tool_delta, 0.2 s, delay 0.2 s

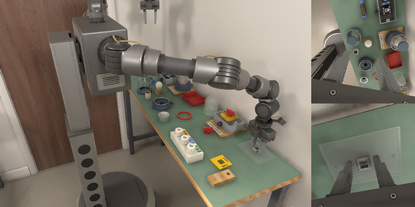R 441 709 816, 0 100 0, 37 0 -93, 37. L -37 289 1501, 0 100 0, 100 0 -8, 48. Base. Camera 1585, -1 50 87, 100 2 0

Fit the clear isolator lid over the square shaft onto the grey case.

R500500502500500500481 L500500500 B500500500
